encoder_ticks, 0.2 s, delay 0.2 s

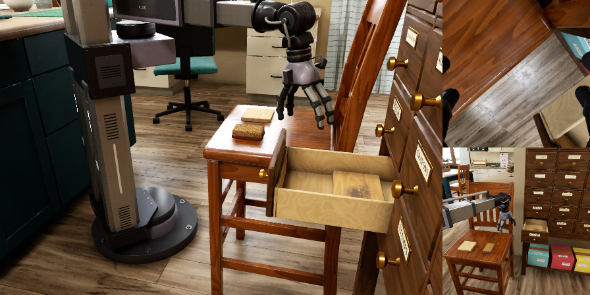R joints 76 111 121 5 -82 8, 250 -719 731, 11 -12 -99, 10 -99 13, 120, tips 18 -68 147, 18 68 147, -18 68 147, -18 -68 147. Torso joints 644. Camera -382 -1395 1069, 45 79 -42, 87 -50 -1
2912,111,121,2100,1115,2134,120,18,-68,147,18,68,147,-18,68,147,-18,-68,147,644

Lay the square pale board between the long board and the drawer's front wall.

2860,68,78,2076,1084,2396,120,18,-68,147,18,67,147,-18,68,147,-18,-67,147,644
